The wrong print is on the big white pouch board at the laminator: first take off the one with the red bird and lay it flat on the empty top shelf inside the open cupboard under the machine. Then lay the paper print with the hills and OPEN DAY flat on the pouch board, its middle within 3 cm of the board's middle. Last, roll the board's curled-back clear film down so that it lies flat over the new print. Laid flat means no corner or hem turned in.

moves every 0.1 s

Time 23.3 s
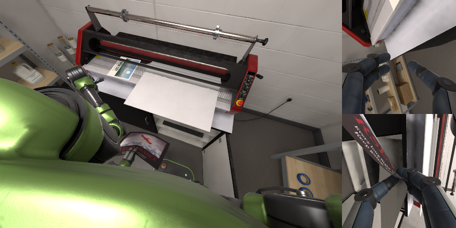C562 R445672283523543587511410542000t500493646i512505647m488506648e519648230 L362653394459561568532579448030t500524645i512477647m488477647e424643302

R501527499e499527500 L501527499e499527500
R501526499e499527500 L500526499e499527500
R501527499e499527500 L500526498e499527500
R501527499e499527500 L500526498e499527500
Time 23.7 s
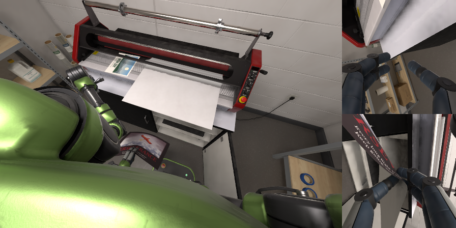C562 R445672283523543587511410542000t500493646i512505647m488506648e519649230 L362654394459561568532579448030t500524645i512477647m488477647e424644302

R500527499e499527500 L501526498e499527500
R500527499e499527500 L501526499e500527500
R500526499e499527500 L501525499e499527501
R501526499e499527500 L501526499e499527501
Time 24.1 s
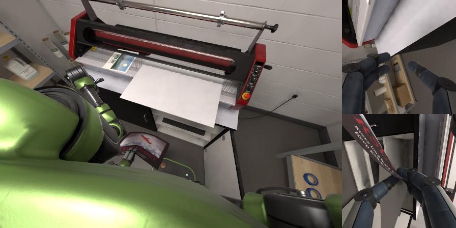C562 R445672283523543587511410542000t500493646i512505647m488506648e519649231 L362654394459561568532579448030t500524645i512477647m488477647e424644302

R501527499e499527500 L501526499e499527500
R501527499e500527500 L501526499e500527500
R501527499e499527500 L501526499e499527500
R501527499e499527500 L500527499e499527500
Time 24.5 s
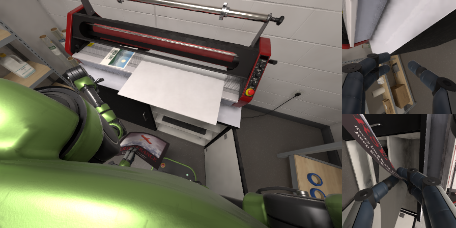C562 R445672283523543587511410542000t500493646i512505647m488506648e519648231 L362654394459561568532579448030t500524645i512477647m488477647e424643302

R500526499e499527500 L500525499e499527501
R500526499e499527500 L500526499e499527500
R500526499e499527500 L501525499e499527500
R501527499e499527500 L501526498e500527500
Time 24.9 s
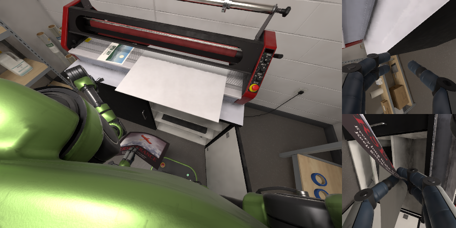C562 R445672283523543587511410542000t500493646i512505647m488506648e519647231 L362654394459561568532579448030t500524645i512477647m488477647e424643302

R501525499e499527500 L501525498e499527500
R501522499e499527500 L501522499e498526502
R500517499e498523500 L500516499e498522502
R500511499e498516500 L500510499e498515502
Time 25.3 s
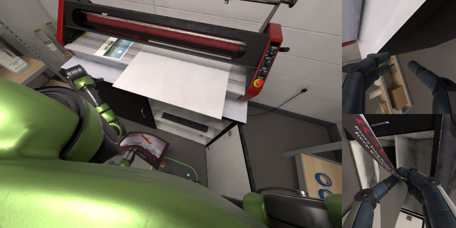C562 R445671283523543587511410542000t500493646i512505647m488506648e519647231 L362652394459561568532579448030t500524645i512477647m488477647e424642302

hold
hold
hold
hold
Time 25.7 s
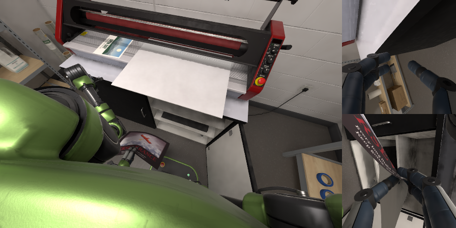C562 R445670283523543587511410542000t500493646i512505647m488506648e519647231 L362652394459561568532579448030t500524645i512477647m488477647e424642302

R514500501503500499500
R528499505506501498500
R546498509510501497500 L501499499
R557497512512502496500
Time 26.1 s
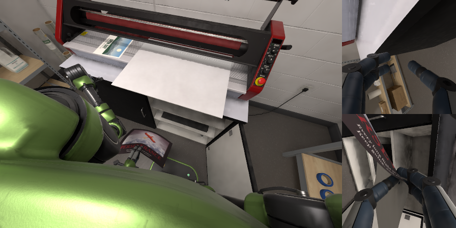C562 R455670285524536590509407535000t500493646i512505647m488506648e525650230 L362652394459561568532579448030t500524645i512477647m488477647e424642302

R564496513514502495500
R566496513514503495500
R566496513515503495500
R566496513515503495500
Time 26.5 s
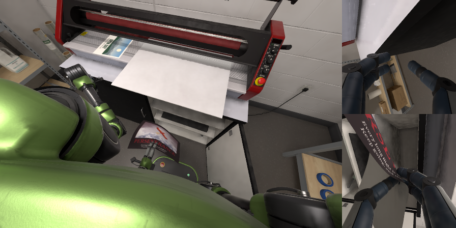C562 R474668289528523593506403522000t500493646i512504647m488506648e543654228 L361652394459561568532579448030t500524645i512477647m488477647e424642302

R566496514515502495500
R566496515514502495500
R565496517514502495500
R563496520514503495500
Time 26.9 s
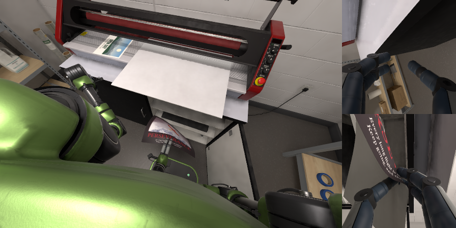C562 R496666295531506595500400506000t500493646i512504647m488506648e562654224 L361652394459561568532579448030t500524645i512477647m488477647e424642302

R557496528513503495500
R551496537511502496500
R546496546510502496500
R543496550509501497500
